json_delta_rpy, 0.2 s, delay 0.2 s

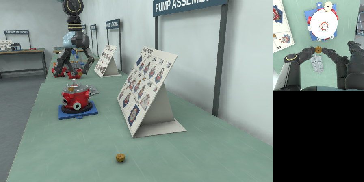R 591 -108 171, 1 1 -100, -95 32 -1, 20, tips 0 -23 176, 30 101 174, 0 20 178, -30 100 174. Base. Camera 437 -1064 338, 40 87 -28, 90 -42 -2

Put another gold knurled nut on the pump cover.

{"arm": {"position": {"x": -1.3, "y": -2.4, "z": -2.3}, "rotation": {"roll": -0.2, "pitch": 0.1, "yaw": 0.2}, "grip": 0.03}}
